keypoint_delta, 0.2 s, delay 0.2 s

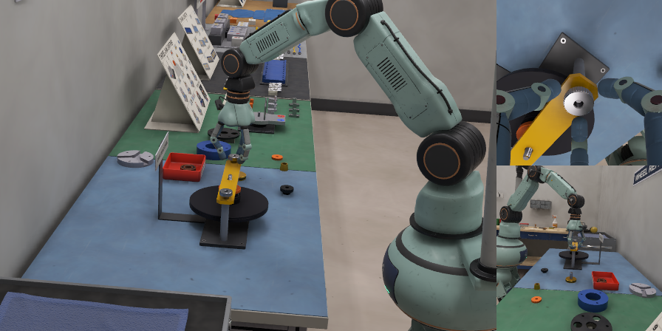R 2 650 1775, -1 100 0, 100 0 6, 43, tips 0 -29 147, 26 15 147, -26 15 146. Base. Camera 1648, 2 36 93, 100 -6 0

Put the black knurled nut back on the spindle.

R515471508493499484507500516t500495500i504503500m496502501 B500500500
